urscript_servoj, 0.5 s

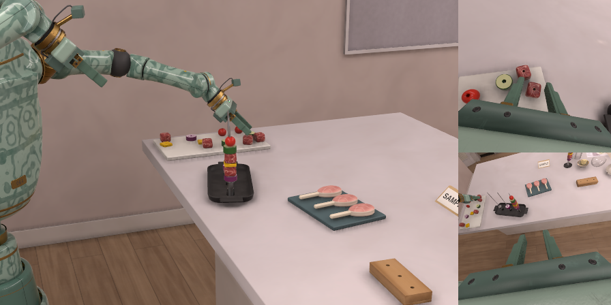R joints 113 46 -72 103 -107 86 -11, 525 -125 391, 48 52 -70, 74 -68 1, 34. L joints 48 78 -52 75 76 -41 -143, 545 653 65, 66 25 -71, 36 -93 1, 43. Torso joints 347. Base. Camera 1447 -1416 734, -40 86 -32, 91 42 -1
servoj([1.9703, 0.8059, -1.2494, 1.7938, -1.8711, 1.5013, -0.1835]) # right
rq_move(176) # right
servoj([0.8294, 1.3680, -0.9013, 1.3087, 1.3316, -0.7170, -2.4985]) # left
rq_move(156) # left
set_torso([0.347])
set_base([0.000, 0.000, 0.0000])

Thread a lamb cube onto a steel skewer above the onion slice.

servoj([0.8299, 1.3632, -0.9017, 1.3104, 1.3208, -0.7206, -2.4871]) # left
set_base([0.000, 0.000, -0.0001])
